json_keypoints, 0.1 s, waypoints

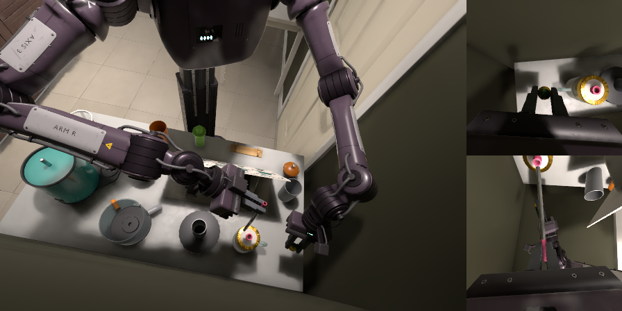R 533 -40 1103, 54 69 -48, -83 52 -18, 8. L 652 59 939, 30 -28 -91, -67 -74 0, 24. Base. Camera 610 -202 1606, -40 27 -88, 37 92 11
{"right": {"points": [468.1, -123.1, 1160.5, 544.1, -47.3, 1105.3, 521.2, -32.9, 1100.4]}, "left": {"points": [615.2, 92.2, 1048.3, 637.0, 43.0, 938.9, 666.1, 75.4, 938.8]}, "base": [0.0, 0.0, 0.000]}

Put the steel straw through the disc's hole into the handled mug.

{"right": {"points": [494.2, -132.3, 1144.3, 570.7, -54.8, 1092.8, 555.0, -42.4, 1092.1]}, "left": {"points": [614.9, 91.7, 1048.3, 644.9, 51.6, 938.8, 658.4, 66.8, 938.8]}, "base": [-0.4, 0.5, 0.000]}
